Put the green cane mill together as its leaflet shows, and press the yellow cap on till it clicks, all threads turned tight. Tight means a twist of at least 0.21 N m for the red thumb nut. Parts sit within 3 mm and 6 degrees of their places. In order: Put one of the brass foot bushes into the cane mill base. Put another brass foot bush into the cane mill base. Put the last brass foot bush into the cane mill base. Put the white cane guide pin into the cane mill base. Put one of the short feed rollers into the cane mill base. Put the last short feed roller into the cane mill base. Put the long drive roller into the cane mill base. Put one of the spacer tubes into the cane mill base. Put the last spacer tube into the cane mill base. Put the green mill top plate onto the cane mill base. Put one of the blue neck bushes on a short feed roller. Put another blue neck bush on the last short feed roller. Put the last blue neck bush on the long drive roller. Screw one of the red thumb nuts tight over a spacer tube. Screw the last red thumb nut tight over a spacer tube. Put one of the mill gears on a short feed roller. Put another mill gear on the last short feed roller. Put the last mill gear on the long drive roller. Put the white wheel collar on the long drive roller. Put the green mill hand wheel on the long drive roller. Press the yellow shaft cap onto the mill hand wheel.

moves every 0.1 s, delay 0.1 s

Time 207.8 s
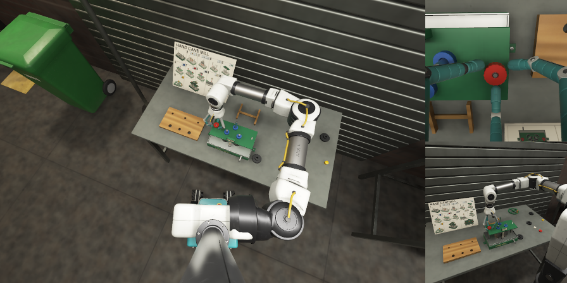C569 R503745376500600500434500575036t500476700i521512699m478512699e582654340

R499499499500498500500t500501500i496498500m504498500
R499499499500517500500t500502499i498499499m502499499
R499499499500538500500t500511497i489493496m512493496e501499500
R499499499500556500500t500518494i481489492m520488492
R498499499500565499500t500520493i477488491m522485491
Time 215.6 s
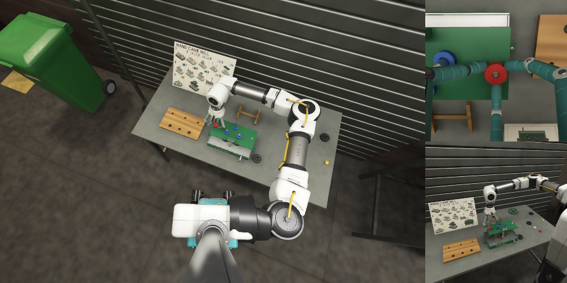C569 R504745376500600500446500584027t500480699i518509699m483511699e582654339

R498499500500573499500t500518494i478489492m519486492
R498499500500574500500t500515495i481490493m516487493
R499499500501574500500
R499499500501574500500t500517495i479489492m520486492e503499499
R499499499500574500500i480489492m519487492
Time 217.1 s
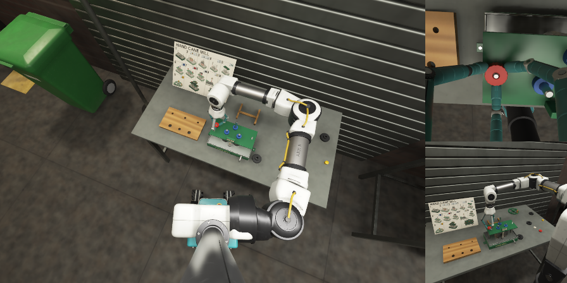C569 R504745377499600500557500417025t500481699i516510699m483510699e583653339

R498499499500574499500
R498499499500574500500t500517495i479488492m520485492
R498499499500574500500t500516495i480489492m518486492e500499500
R499499499500574500500t500518494i477487491m521484491
R498499499500574500500t500520493i474486489m523483489
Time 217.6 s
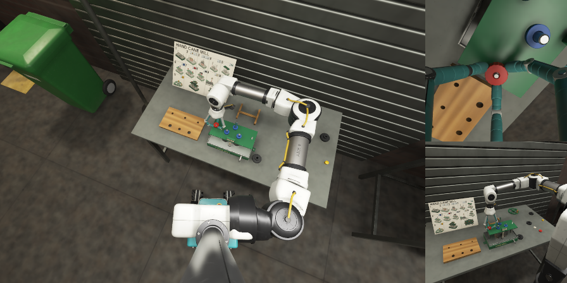C569 R503745377500600500457500410025t500481699i517510699m484510699e582653340

R498499500500574500500t500518494i477488491m520484491
R498499500500574500500t500520493i474486489m523483489e500500500
R498499500500574500500t500521493i473486489m524482489
R498499500500565500500
R499499500500544500500
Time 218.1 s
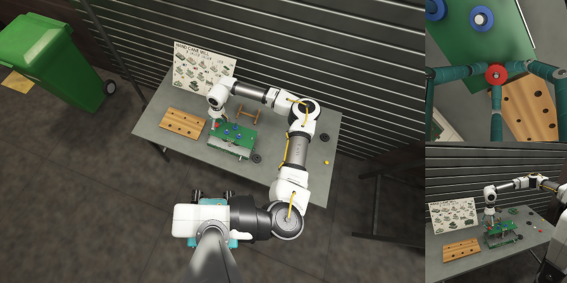C569 R503745377500600500400500492025t500481699i517509699m484510698e582653340

hold
hold
hold
hold
Rt500518494i476488491m520484491
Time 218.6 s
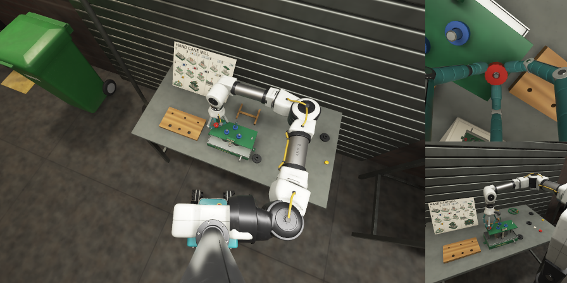C569 R503745377500600500405500530025t500481699i517509699m484510698e582653340

Rt500508498i490495497m509493497
R498499499t500499500i501500500m499500500
R498498499500496500500t500499500i501501500m499501500
R498499499500476500500t500499500i501501500m498501500
R498499499500454500500t500499500i501501500m498501500
R499499499500437500500t500496500i503502500m497502500e503499499
R499499499500429500500t500496500i504502500m497502500
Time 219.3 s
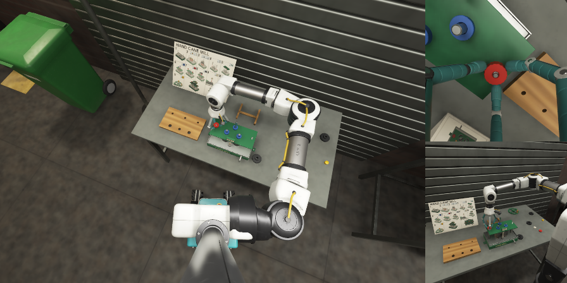C569 R503745377500600500400500509031t500478700i519511699m481511699e582653340

R499499499500427500500t500496500m497501500
R499499499500426500500t500499500
R499499499500426500500m499500501
R499499499500426500500
R499499499500426500500e502499499
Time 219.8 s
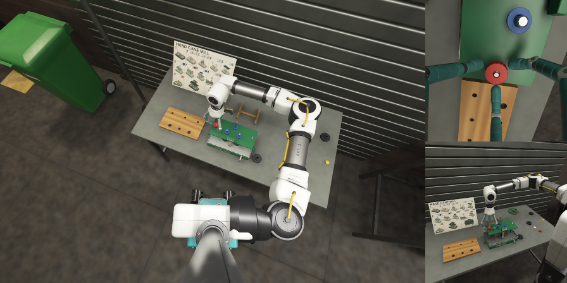C569 R503743376500600500440500420039t500474699i523513699m478513699e582652340

R499499499500426500500
R499499499500426500500
R499499499500426500500
R499499499500426500500
R499499499500426501500
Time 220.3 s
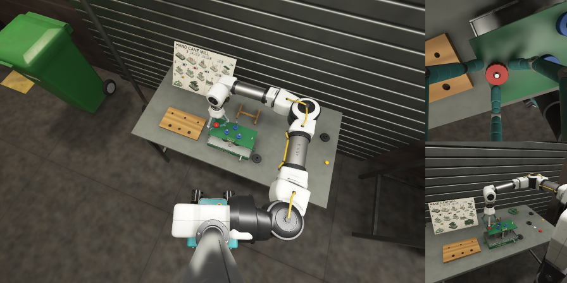C569 R503744377500600499539499408039t500474699i523513699m477513700e582653340

R499499499500426501500
R499499499500426500500e500500500
R499499499501426500500
R499499499501426500500
R499499499500426500500
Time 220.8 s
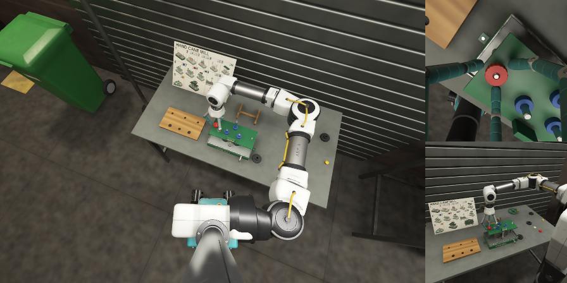C569 R503744377500600499599500487039t500474699i523513699m477513700e582653340

R499499499500426500500
R499499499500426500500
R499499498500426500500e500500500
R499498498500426500500
R499498499500426500500
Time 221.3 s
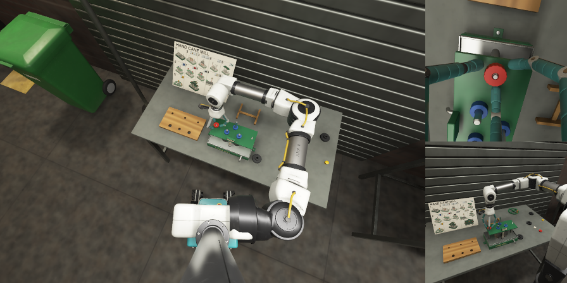C569 R503745377500600500561500579039t500474699i523513699m477513700e582654340

R499499499500426500500
R499499499500426500500
R499499499500426500500
R499499499500430500500t500503500i498499500m503498500e500500500
R499499499500450500500t500505500i496498500m505497500
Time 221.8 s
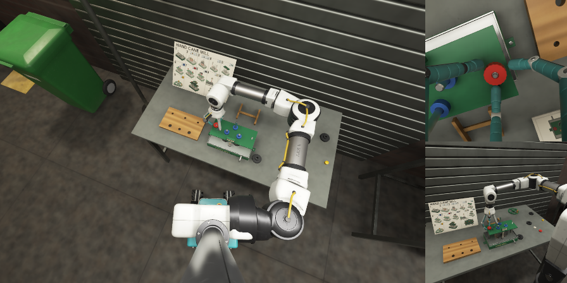C569 R503745377500600500462500592039t500474699i523513699m477513700e582654339

R499499499500472500500t500505500m505497500
Rt500505500i496498500m505497500
R499499499500501500500t500500499i496498500
R499499499500522499500t500503499i497498499m505498498
R498499499500543499500t500510497i489494496m514492495
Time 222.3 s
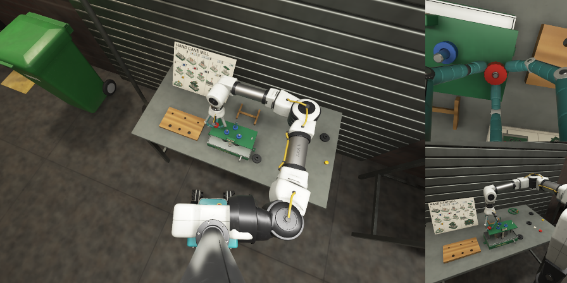C569 R503745377500600500426500567029t500478700i518510699m482510700e582654340

R498499499500559499500t500517495i481490493m520488492
R498499499500566500500m519487492
R498499499501568500500m518487492e500500500
R498499499501569500500m518486492
R498499499501569500500t500517495i480490493m521485491
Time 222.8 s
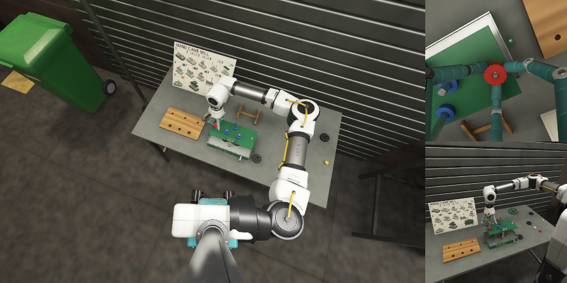C569 R503745377500600500492500600025t500480699i516509699m484510699e582654340

R498499499500569500500t500519494i477489491m524483489
R498499499500569500500t500521492i475487489m527482487e500500500
R498499499500569500500
R498499499500569500500t500521493
R498499499500569500500t500520494
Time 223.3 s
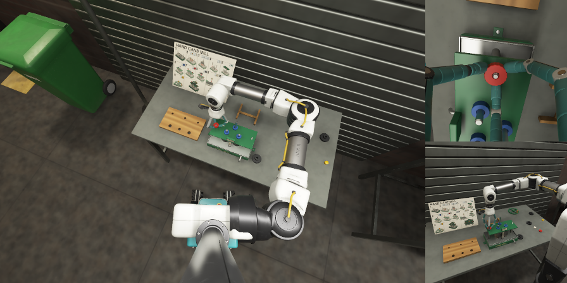C569 R503746377501600500578500563025t500481698i516510699m484510699e581654340

R498499499500570500500e503499499
R498499499500570500500
R498499499500569500500
R498499499500569500500
R498499499500569500500m526480487
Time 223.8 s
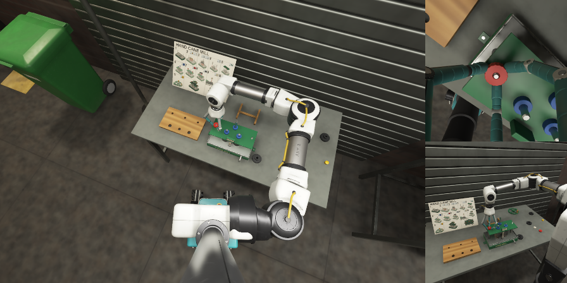C569 R503745376500600499596500471025t500481698i516510699m484511699e581653340

R498499499501569500500
R498499499501569500500
R498499499500569500500e500499500
R498499500500569500500
R498499500500569500500
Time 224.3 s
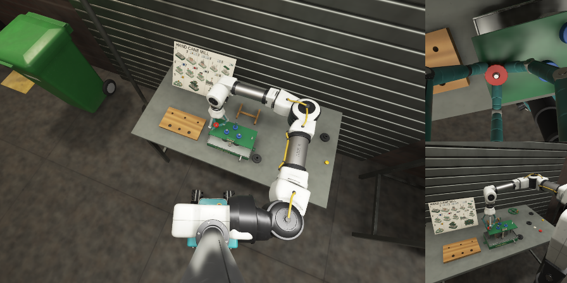C569 R503745376500600500530500405025t500481698i516510699m484510699e582653340

R498499500500570500500
R498499499500570500500i473487489m525479488
R498499500500570500500
R498499500500569500500e501498500
R498499500500569500500
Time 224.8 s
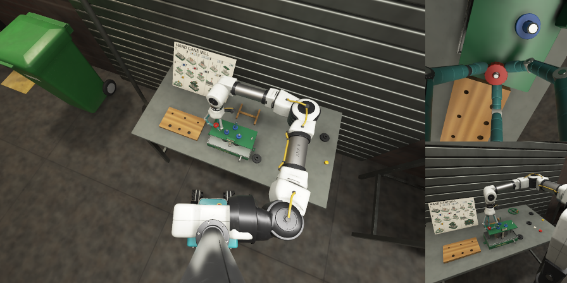C569 R503745377500600500437500422025t500481698i517509699m485510699e582654340

R498499499500569500500
R499499499500569500500
R499499499500566500500i471490488m522478488
R499499499500548500500i470492488m521477488
R499499498500527500500i469494489m519476489
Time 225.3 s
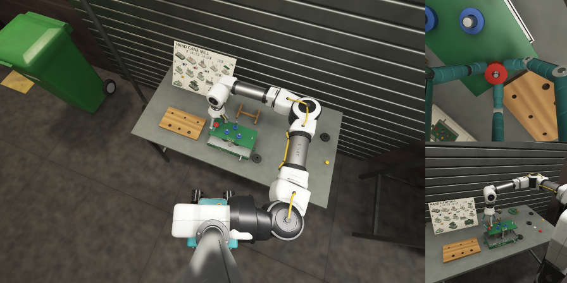C569 R503744377500600500400500507025t500480699i519506699m487511699e582652339

Ri468495489m518475489
hold
R499499499500500500500i467496488m518473488
hold
Ri467497488m517472488
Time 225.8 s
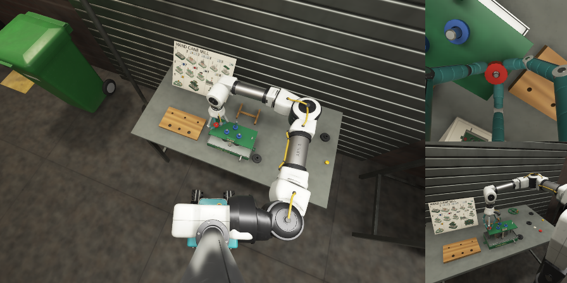C569 R503744377500600500404500529025t500480699i519506699m487512699e582652339

hold
Ri466498488m517471488
Rt500517495i474494491m517479491
Rt500506498i489499497m505491497
Rt500499500i501500500m500501500
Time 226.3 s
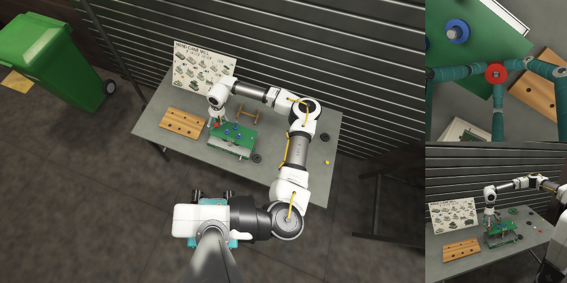C569 R503744377500600500404500528025t500480699i519507699m487511699e582652340

Rt500499500i501501500m499500500
Rt500499500i501501500m498500500
Rt500498500i501502500m497500500
Rt500495500i503504500m494502500
Rt500493500i503505500m492502500
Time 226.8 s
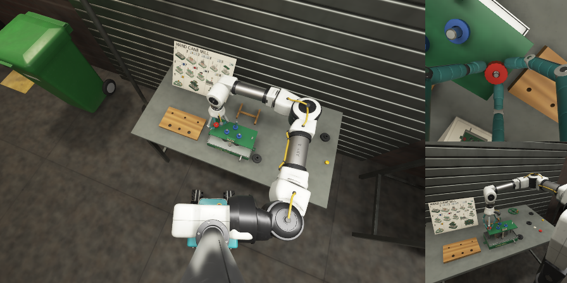C569 R503744377500600500404499529031t500478699i522507699m485513699e582652340

Rt500496500i502504500
Ri501503500m496500500
R499498499m498500500
R499490499500499500500
R500479498500498500500i500501500
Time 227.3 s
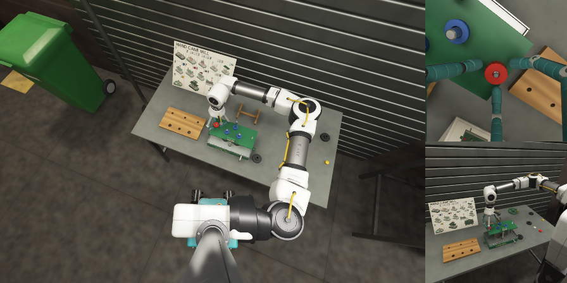C569 R503744377500600500404500529043t500472699i524513699m476515699e582652339

R503463497500495500500
R508451494500492500500
R519446488500489500500
R531448482500488499500
R544458475500488499500
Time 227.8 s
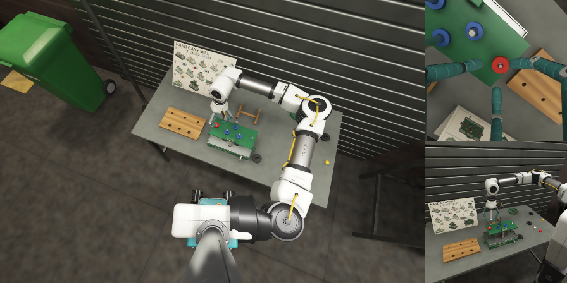C569 R508728374499600500402499520043t500472699i524514699m476515699e587645337

R553470471500488499500
R559485467500487500500
R561495466499487500500
R561503466499487500500e556503453
R561509466499487499500
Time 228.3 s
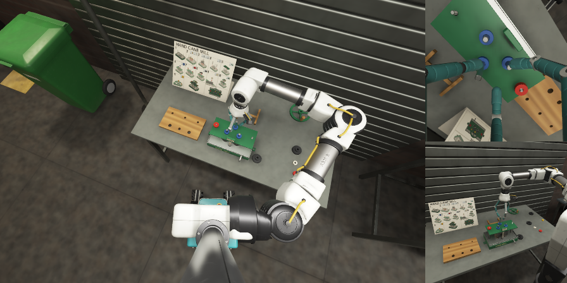C569 R530719363499600501400499502043t500472699i524514699m476515699e607640324

R560513467499487499500
R559517466499487499500
R559519467499488499500
R558521467500488499500
R558522467500488499500
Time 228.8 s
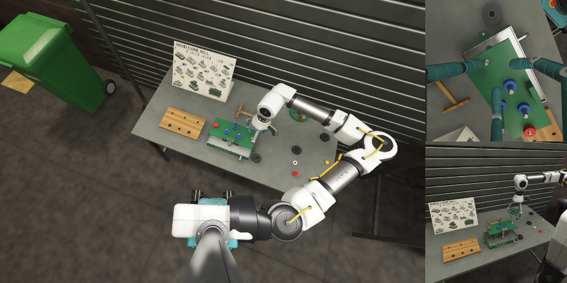C569 R554726349499600500401499484043t500472699i524514699m476515699e626644303

R558522467500487499500
R558523467500487499500
R558523467500487500500
R558523467500487500500
R558523467500487499500
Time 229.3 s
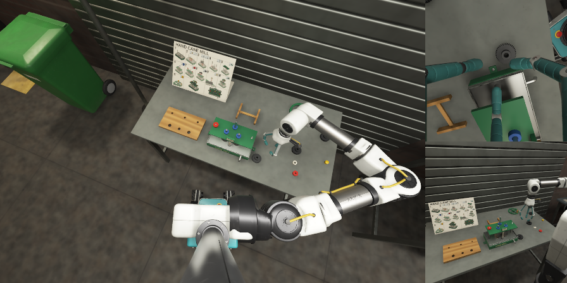C569 R578736336499600501406500466043t500472699i524514699m476515699e638650276

R557523467500488499500
R557525468500488499500
R556527468500488499500e500505438
R555530469500487499500e497505444
R552535470500487499500e496506452
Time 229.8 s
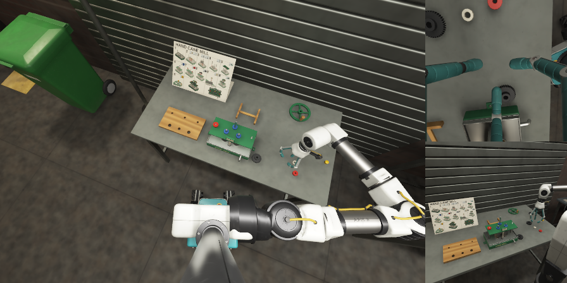C569 R602746323500600501413500450043t500472699i524514699m476515699e641652249

R548540471500487500500e496502461
R541546475500488500500e496502476
R534549480500489499500
R522545487500490499500
R513537492500492499500
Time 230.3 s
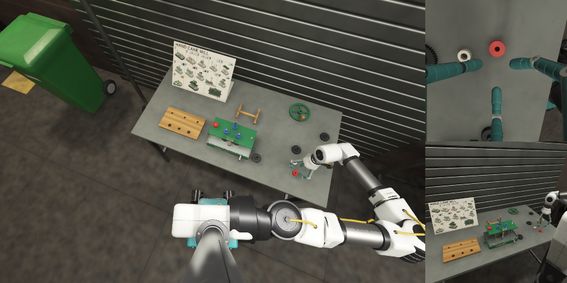C569 R619764314499600500423500436043t500472699i524514699m476515699e640654235

R505524496
hold
hold
hold
hold
